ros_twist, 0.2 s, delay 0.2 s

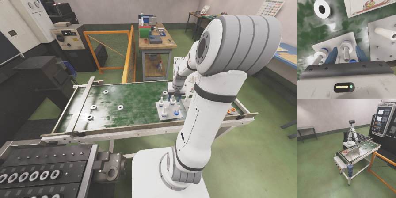R 457 -86 59, -1 0 -100, -18 -98 0, 54. Base. Head -6 48. Camera 3 142 597, 66 -7 -74, -10 -100 0

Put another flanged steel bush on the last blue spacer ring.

twist: {linear: {x: 0.124, y: 0.036, z: 0.090}, angular: {x: -0.04, y: -0.19, z: -0.34}}
gripper: {position: 0.054}
cmd_vel: {linear: {x: 0.000, y: 0.000}, angular: {z: 0.00}}
head: {pan: 0.00, tilt: 0.00}
